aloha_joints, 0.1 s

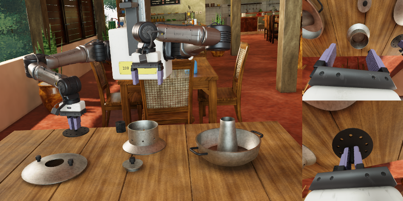R joints 87 33 -98 97 86 -80 62, 539 -141 93, 0 0 -100, 3 -100 0, 12. L joints 103 38 -90 89 100 -98 52, 571 204 293, 0 0 -100, 0 -100 0, 82. Torso joints 286. Base. Camera 1611 530 526, -92 -28 -27, -27 96 -7
[1.791, 0.657, -1.563, 1.547, 1.745, -1.714, 0.903, 0.87, 1.517, 0.584, -1.714, 1.688, 1.504, -1.401, 1.086, 0.12, 0.286, 0.000, 0.000, 0.000]

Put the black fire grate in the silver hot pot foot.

[1.798, 0.748, -1.578, 1.527, 1.732, -1.725, 0.791, 0.84, 1.556, 0.494, -1.682, 1.682, 1.545, -1.453, 1.162, 0.00, 0.287, 0.000, 0.000, 0.000]
